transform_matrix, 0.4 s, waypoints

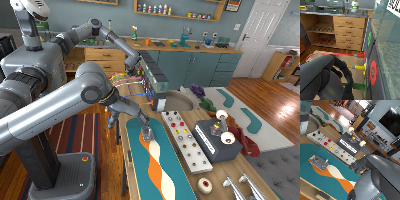R 446 -419 1175, 0 -1 -100, 100 0 0, 96, tips 17 -13 122, 29 106 123, 6 107 125, -18 107 121. L 597 365 979, 56 15 -81, 48 -86 17, 0, tips 14 -39 108, 25 -54 110, 6 -45 64, -14 -43 57. Base. Camera 393 -825 1570, 24 79 -56, 97 -21 12
right matrix: 0.000 1.000 -0.003 0.446 1.000 0.000 -0.005 -0.419 -0.005 -0.003 -1.000 1.175; gripper: 0.096; thumb: 0.017 -0.013 0.122; index: 0.029 0.106 0.123; middle: 0.006 0.107 0.125; ring: -0.018 0.107 0.121
left matrix: 0.675 0.479 0.561 0.597 0.488 -0.861 0.147 0.365 0.553 0.174 -0.815 0.979; gripper: 0.000; thumb: 0.014 -0.039 0.108; index: 0.025 -0.054 0.110; middle: 0.006 -0.045 0.064; ring: -0.014 -0.043 0.057
base: 0.000 0.000 0.000

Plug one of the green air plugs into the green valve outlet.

right matrix: 0.001 1.000 -0.004 0.444 1.000 -0.001 -0.004 -0.421 -0.004 -0.004 -1.000 1.175
left matrix: 0.676 0.474 0.563 0.597 0.484 -0.863 0.145 0.362 0.555 0.174 -0.813 0.980; thumb: 0.019 -0.050 0.101; index: 0.023 -0.041 0.102; ring: -0.013 -0.043 0.057
